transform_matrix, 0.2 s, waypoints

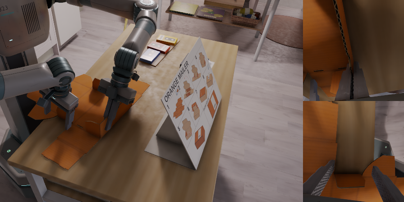R 495 -140 39, -29 -2 -96, -94 -16 29, 88. L 655 -45 36, 4 -47 -88, 99 15 -4, 2. Base. Camera 1172 -490 768, -44 60 -67, 78 63 6
right matrix: 0.153 -0.944 -0.294 0.495 -0.988 -0.156 -0.015 -0.140 -0.031 0.292 -0.956 0.039; gripper: 0.088
left matrix: -0.153 0.987 0.041 0.655 0.869 0.154 -0.469 -0.045 -0.470 -0.037 -0.882 0.036; gripper: 0.002
base: 0.000 0.000 0.000

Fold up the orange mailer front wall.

right matrix: 0.153 -0.943 -0.294 0.496 -0.988 -0.156 -0.015 -0.139 -0.032 0.293 -0.956 0.038
left matrix: -0.149 0.988 0.045 0.656 0.872 0.153 -0.466 -0.045 -0.467 -0.030 -0.884 0.034; gripper: 0.000
